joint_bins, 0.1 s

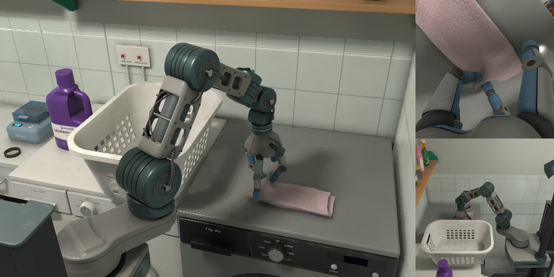R joints 38 -13 28 103 8 46 -118, 539 -309 35, -1 -10 -99, 5 99 -10, 2, tips 0 -19 156, 105 0 152, 0 2 156, -105 0 153. Torso joints 578. Camera -530 -492 811, 81 28 -51, 31 -95 -3

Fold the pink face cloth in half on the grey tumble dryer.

128 128 125 126 129 133 126 0 128 127 128 127 128 129 128 129 129 128 128 128 128
